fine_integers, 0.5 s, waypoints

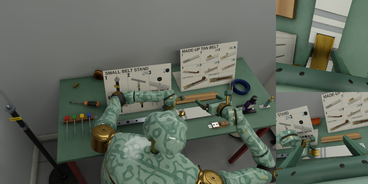R 511 -139 294, 64 58 -50, 66 -75 -2, 110. L 512 23 26, 12 -17 -98, -81 -58 0, 56. Base. Camera -253 -62 1188, 57 24 -79, 42 -91 3
51105,-13914,29445,-22889,-8527,-13093,11000,51242,2276,2560,26995,-13859,2828,5559,0,0,0

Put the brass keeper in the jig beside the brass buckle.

51102,-13892,29454,-22886,-8529,-13101,11000,45537,12644,13944,27414,-12918,3186,5559,0,-2,1
